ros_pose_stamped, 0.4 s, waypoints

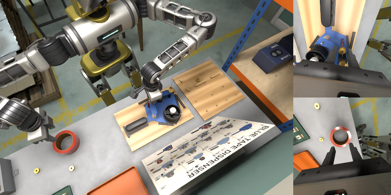R 264 -406 1005, 0 0 -100, -96 29 0, 44. L 364 10 941, 0 -1 -100, -97 25 0, 32. Base. Camera 653 -209 1659, -38 26 -89, 61 79 -3
right_pose: {position: {x: 0.2643, y: -0.4056, z: 1.0047}, orientation: {x: -0.597, y: 0.803, z: -0.001, w: 0.000}}
right_gripper: {position: 0.0441}
left_pose: {position: {x: 0.3638, y: 0.0102, z: 0.9407}, orientation: {x: 0.612, y: -0.791, z: 0.004, w: 0.006}}
left_gripper: {position: 0.0319}
base: {forward: 0.0000, left: 0.0000, turn_left: 0.000}

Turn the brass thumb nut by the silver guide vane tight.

left_pose: {position: {x: 0.3639, y: 0.0102, z: 0.9409}, orientation: {x: 0.431, y: -0.902, z: 0.002, w: 0.007}}
left_gripper: {position: 0.0149}
